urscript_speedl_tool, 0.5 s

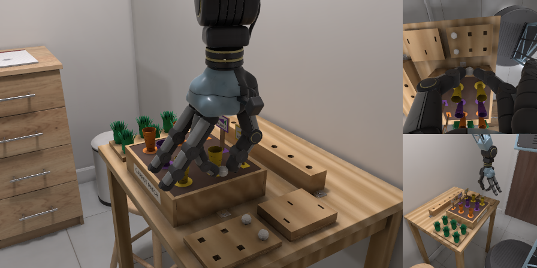R 37 323 583, 1 100 0, -92 1 -39, 14, tips 0 -20 176, 30 114 166, 0 17 178, -30 115 166. Camera 472, 0 42 91, 100 0 0

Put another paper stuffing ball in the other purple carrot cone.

speedl(in_tool([-0.182, -0.028, -0.081, 0.00, -0.01, -0.14]), a=5)
rq_move(254)
set_thumb([0.000, 0.000, 0.000])
set_index([0.000, 0.000, 0.000])
set_middle([0.000, 0.000, 0.000])
set_ring([0.000, 0.000, 0.000])
